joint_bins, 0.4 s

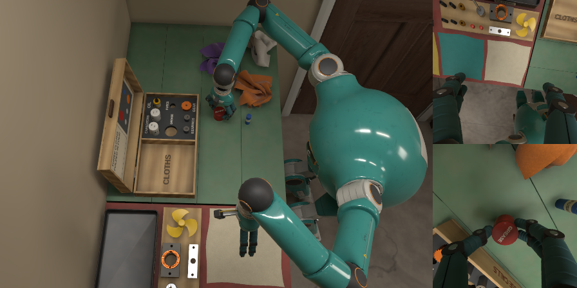R joints 113 82 -75 122 96 -85 -76, 455 -221 798, 1 -1 -100, -80 60 -1, 36, tips 0 -28 145, 12 24 146, -12 27 147. L joints 165 86 -94 94 -57 115 -44, 445 297 1095, 0 0 -100, 0 -100 0, 126, tips 0 75 145, 12 -74 147, -12 -74 147. Torso joints 309. Base. Camera 577 559 2126, -7 -43 -90, -100 7 4

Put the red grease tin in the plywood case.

130 129 129 128 130 126 128 41 128 129 128 128 127 127 128 126 127 128 128 128 128 128 128 128 255 128 128 128 128 128 128 128 128 128 128 128 128 128
